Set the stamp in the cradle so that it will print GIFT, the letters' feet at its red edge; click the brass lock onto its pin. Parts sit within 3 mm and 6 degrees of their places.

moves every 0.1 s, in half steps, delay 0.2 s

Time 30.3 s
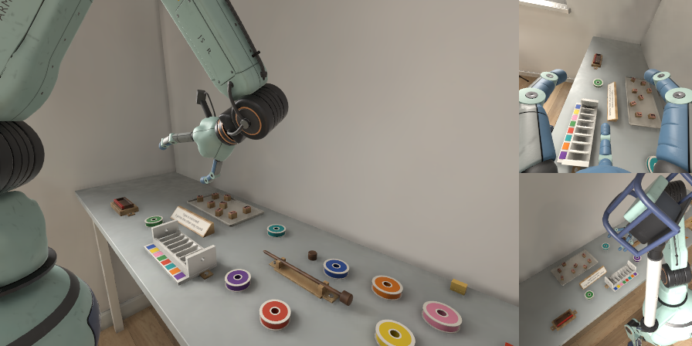C515 R459526402437541566577533554120t500432647i559534647m441534647e448433350

R502512536484500471500t500507500i490494500m510494500
R502512536484500469500t500508500i490494500m510494500
R500512534486500469500t500508500i490494500m510494500
R500514532486498469500t500508500i490494500m510494500
R500514534486498469500t500508500i490494500m510494500
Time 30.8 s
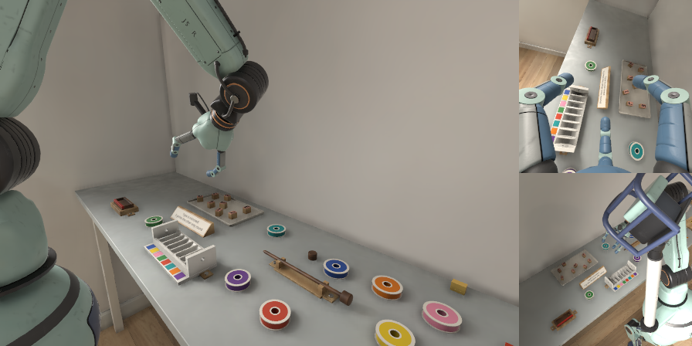C515 R460530412450564558584519551091t500442647i544526647m456526647e437428351

R500514534486498469500t500508500i489494500m511494500
R500514534486498469500t500511500i489494500m511494500
R500516536486496471500t500512500i489494500m511494500
R500516536488496471500t500512500i495497500m505497500
R502518536488494471500t500512500i495497500m505497500
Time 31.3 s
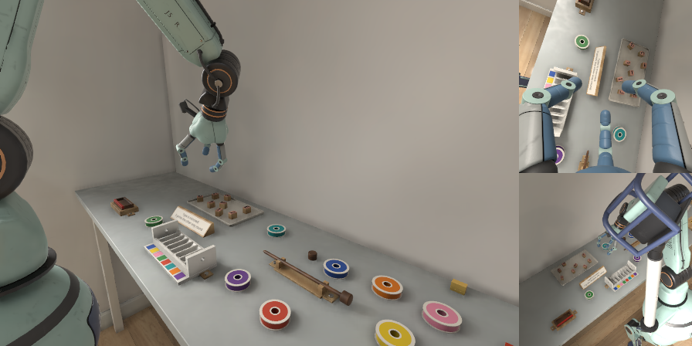C515 R460535421471583548586501551060t500455647i530517647m470517647e428425352

R500518536490494471500t500512500
R500520538489494473500t500509497i486492495m514492495
R500520540489492473500t500504500i499499500m501499500
R500522540491492475500t500502500
R502522542493492478500
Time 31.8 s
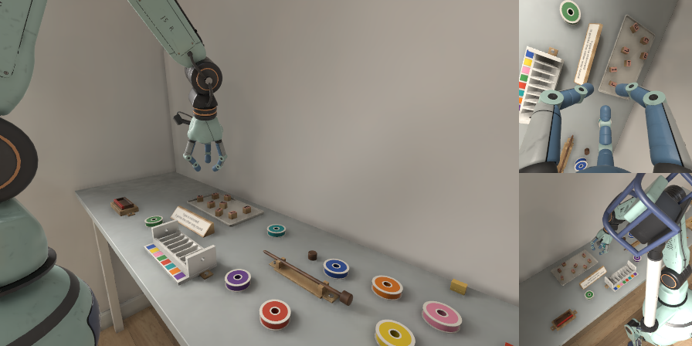C515 R461540431492593537581484557033t500473646i520512646m480512646e426426356

R502524542495490480500
R500524542497488480500i501501500m499501500
R500524542497486482500
R502526542499486486500
R504528542499486490500
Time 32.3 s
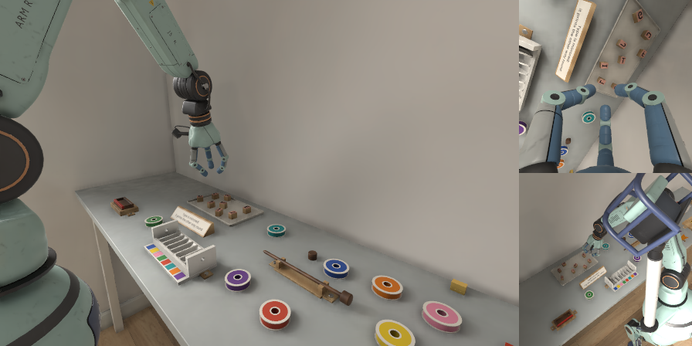C515 R461546443509595531571472565033t500475646i521512647m479512647e428430366

R502530544501486490500
R502530542500486492500
R504530540500484496500
R504530538496484500500
R504532536492484504500
